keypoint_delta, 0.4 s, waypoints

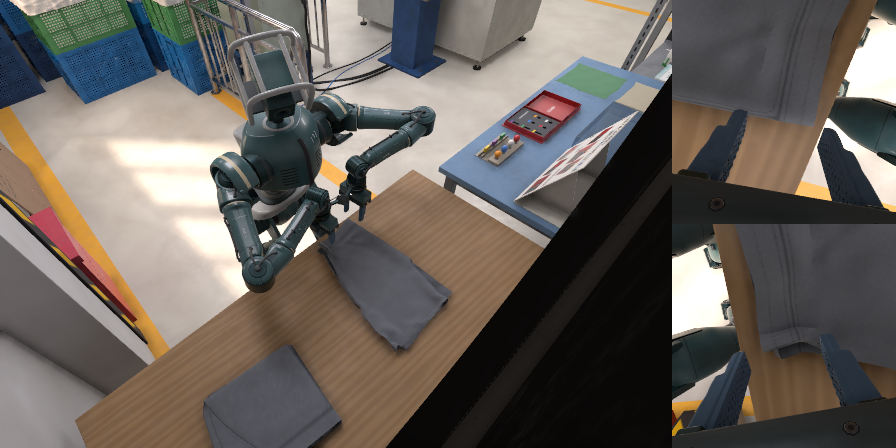R -90 1061 847, 4 100 6, 75 1 -66, 59. L 15 1057 946, -7 99 -8, -74 0 67, 60. Base. Camera 1945, -4 76 65, 100 5 0

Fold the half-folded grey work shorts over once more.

R499500501505501503500501498 L491502511503499506499500502 B500500500
